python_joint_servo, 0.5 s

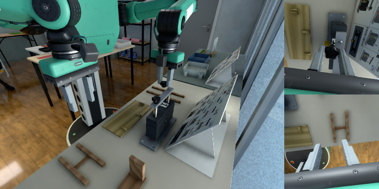R joints 116 53 -119 109 -78 78 38, 555 -293 254, 1 0 -100, 22 -98 0, 43. L joints 101 17 -104 90 -80 79 164, 598 13 219, 0 1 -100, 100 7 0, 29. Torso joints 571. Base. Camera 875 -399 462, -59 61 -53, 72 70 1
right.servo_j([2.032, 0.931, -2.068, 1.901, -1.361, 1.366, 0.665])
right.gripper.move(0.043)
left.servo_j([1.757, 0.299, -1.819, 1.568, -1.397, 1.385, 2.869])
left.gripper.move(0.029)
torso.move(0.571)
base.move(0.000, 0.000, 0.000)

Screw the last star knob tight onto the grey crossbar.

left.servo_j([1.750, 0.314, -1.822, 1.537, -1.399, 1.388, 2.822])
left.gripper.move(0.021)
